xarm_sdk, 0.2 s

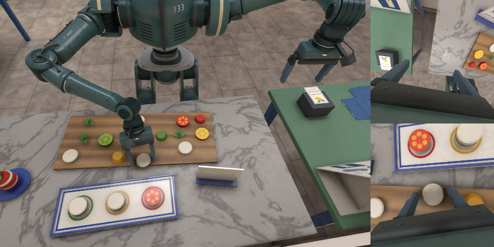R 538 -92 897, 41 10 -91, 24 -97 -1, 70. L 400 448 1149, 0 0 -100, 0 -100 0, 110. Base. Camera 870 27 1585, -57 6 -82, 6 100 3
right.set_servo_cartesian([538.0, -91.9, 896.6, -179.7, -24.7, 13.6])
right.set_gripper_position(543)
left.set_servo_cartesian([399.6, 448.0, 1148.9, 180.0, 0.0, 0.0])
left.set_gripper_position(850)
base.move(0.0, 0.0, 0.0)

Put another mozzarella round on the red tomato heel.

right.set_servo_cartesian([538.1, -91.9, 891.8, -179.7, -24.7, 13.6])
base.move(0.0, -0.2, 0.0)
